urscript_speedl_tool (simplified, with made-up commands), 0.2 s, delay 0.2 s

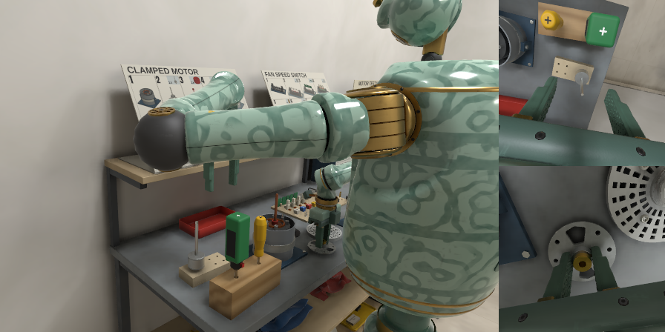R 257 523 1018, 1 100 -1, 69 0 72, 26. L -52 268 796, 1 100 -1, -69 0 -72, 64. Base. Camera 548, 1 27 96, 100 -5 0

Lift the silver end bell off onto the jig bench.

right: speedl(in_tool([0.001, -0.001, 0.002, 0.00, 0.00, 0.00]), a=5)
right: rq_move(255)
left: speedl(in_tool([-0.002, 0.000, 0.000, 0.00, 0.00, 0.00]), a=5)
left: rq_move(107)
set_base([0.000, 0.000, 0.00])
